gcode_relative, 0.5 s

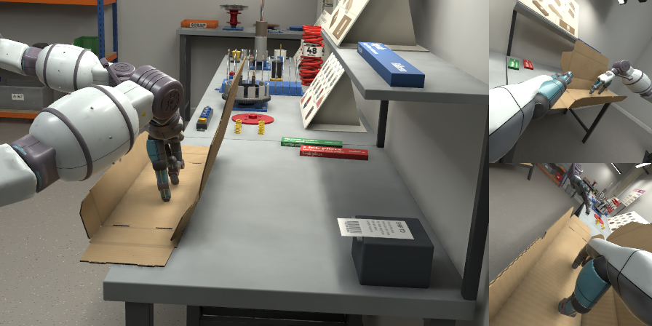R 660 3 762, 13 0 -99, 3 100 0, 54, tips 20 6 153, 20 108 154, 9 54 91. L 496 382 796, -13 -83 -54, -95 26 -18, 35, tips 72 -128 92, 38 -177 120, 6 -189 126. Base. Camera 867 -1323 1221, -3 96 -29, 100 5 4

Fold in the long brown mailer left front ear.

T1 G91 G1 X0.0 Y0.0 Z0.0 A0.0 B0.0 C0.0 S51.6
T2 G91 G1 X9.0 Y-13.9 Z7.4 A-10.6 B12.3 C10.2 S35.0
